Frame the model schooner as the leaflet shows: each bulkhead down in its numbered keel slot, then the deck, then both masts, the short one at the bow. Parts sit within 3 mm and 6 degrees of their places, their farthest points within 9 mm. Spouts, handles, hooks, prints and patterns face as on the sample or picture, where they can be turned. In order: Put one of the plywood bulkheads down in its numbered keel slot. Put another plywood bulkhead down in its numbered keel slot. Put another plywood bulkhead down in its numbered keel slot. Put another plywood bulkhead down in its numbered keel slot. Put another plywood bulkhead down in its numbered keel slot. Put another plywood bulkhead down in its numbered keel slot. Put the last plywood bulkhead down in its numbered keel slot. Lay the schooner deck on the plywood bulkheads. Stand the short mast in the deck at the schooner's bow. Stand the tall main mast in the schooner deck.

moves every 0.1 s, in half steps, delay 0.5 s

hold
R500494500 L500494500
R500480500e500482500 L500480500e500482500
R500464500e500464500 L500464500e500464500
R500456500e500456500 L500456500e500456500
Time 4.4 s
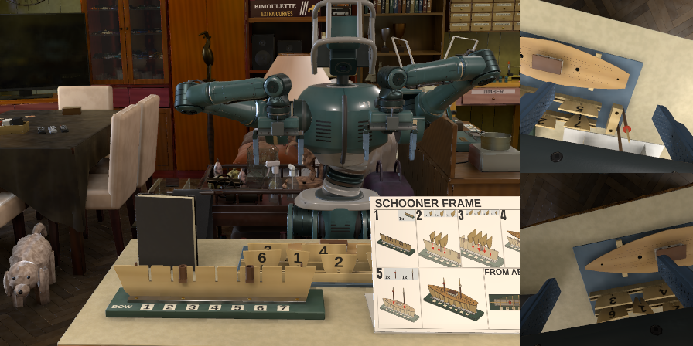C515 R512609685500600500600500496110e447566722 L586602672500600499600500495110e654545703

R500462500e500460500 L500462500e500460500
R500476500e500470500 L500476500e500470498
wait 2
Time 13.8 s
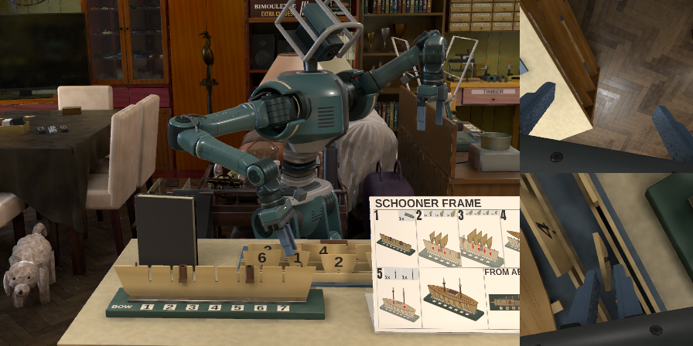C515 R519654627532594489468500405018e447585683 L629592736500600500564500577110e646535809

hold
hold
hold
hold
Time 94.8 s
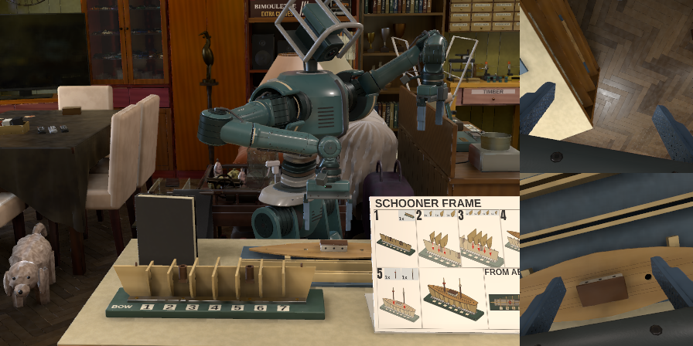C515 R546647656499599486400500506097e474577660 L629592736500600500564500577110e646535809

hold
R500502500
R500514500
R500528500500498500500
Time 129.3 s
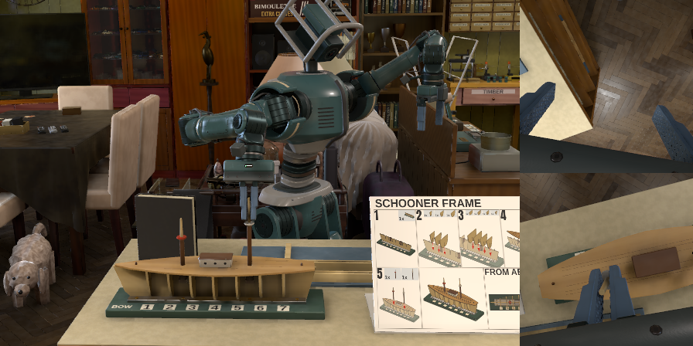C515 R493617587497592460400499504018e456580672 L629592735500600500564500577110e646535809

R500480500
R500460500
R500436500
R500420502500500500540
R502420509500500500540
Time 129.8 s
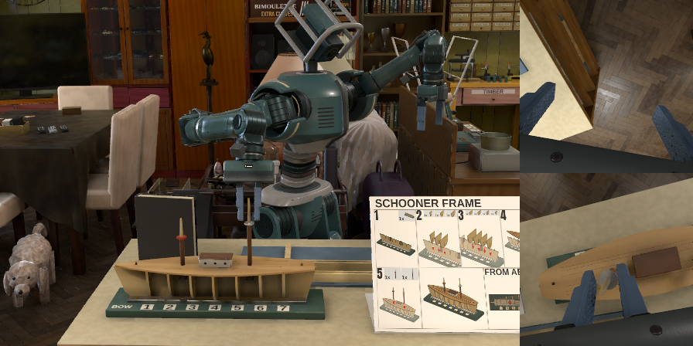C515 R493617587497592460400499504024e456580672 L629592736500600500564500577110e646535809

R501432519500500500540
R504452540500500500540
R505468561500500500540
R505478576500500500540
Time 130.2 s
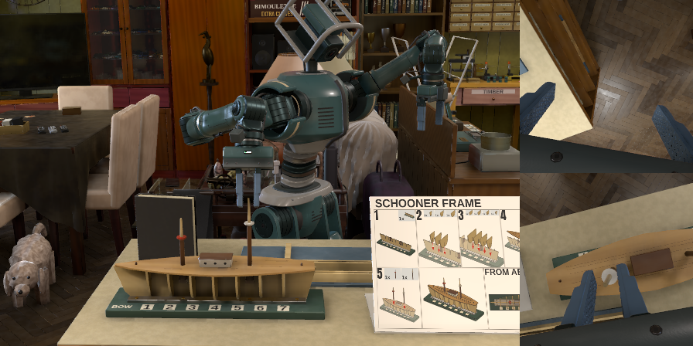C515 R493604587497592460400499505029e458578670 L629592736500600500564500577110e646535809

R506486580500500500540e478522523
R506492564502500500536e483520516
R504496540
R503498519
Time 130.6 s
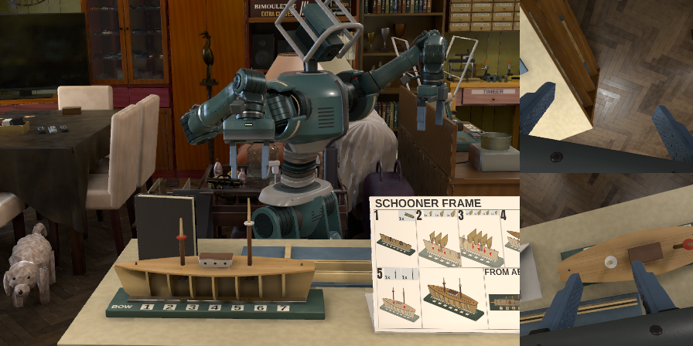C515 R494592595498591460400499505065e457578671 L629592735500600500564500577110e646535809

R500500506
hold
hold
hold
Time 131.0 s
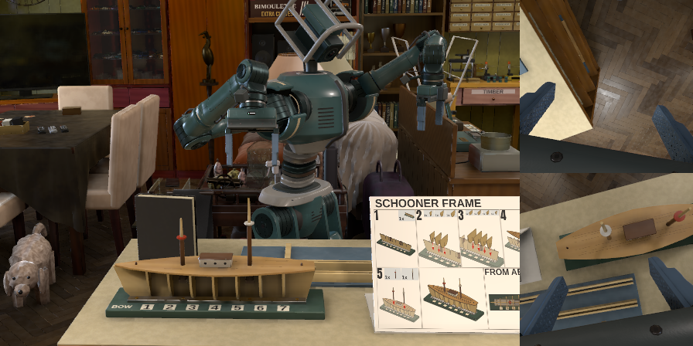C515 R495590608497592460400499505101e453582675 L629592736500600500564500577110e646535809

hold
hold
hold
hold
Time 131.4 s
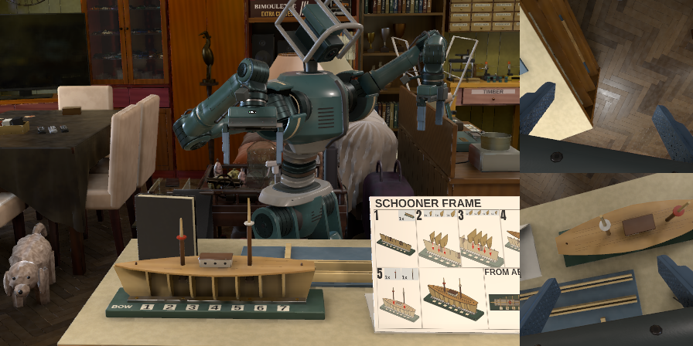C515 R495590609497592460400499505110e453582675 L629592736500600500564500577110e646535809

hold
hold
hold
hold
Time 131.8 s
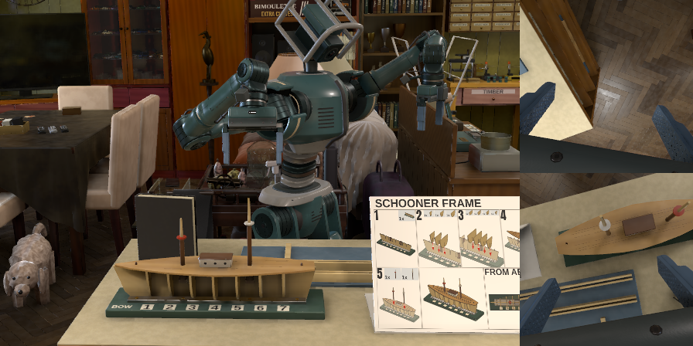C515 R495590609497592460400499505110e453582675 L629592736500600500564500577110e646535809

hold
hold
hold
hold
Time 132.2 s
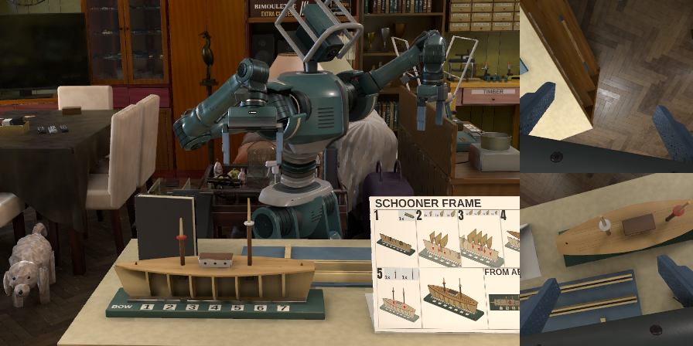C515 R495590609497592460400499505110e453582675 L629592736500600500564500577110e646535809

done
